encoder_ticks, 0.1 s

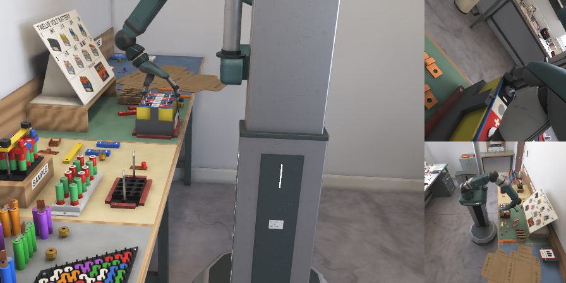R joints -78 59 84 78 164, 157 421 911, -18 -4 -98, 1 -100 4, 96, tips 15 -7 123, 21 113 119, 4 112 123. Torso joints 746. Base. Camera -1529 196 1431, 93 1 -37, 3 -100 4
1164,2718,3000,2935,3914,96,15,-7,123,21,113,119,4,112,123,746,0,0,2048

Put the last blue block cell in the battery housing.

1163,2718,3000,2936,3915,90,14,21,124,21,92,124,4,93,125,746,0,0,2048
